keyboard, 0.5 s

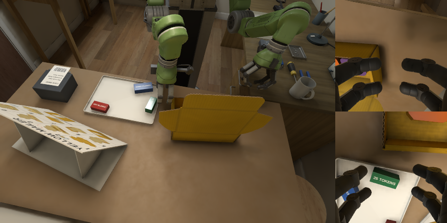R 13 528 448, -5 100 -2, 7 -1 -100, 63, tips 18 -41 147, 18 38 147, -18 38 146, -18 -39 147. L 367 511 488, -18 95 -25, 98 17 -6, 24, tips 18 20 130, 18 -20 130, -18 -19 130, -18 20 131. Base. Camera 642, 5 82 56, 100 -6 0

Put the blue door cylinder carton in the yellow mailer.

R> a71 f18 w86 k1 q7 j5 x3 thumb 0 3 0 L> x1
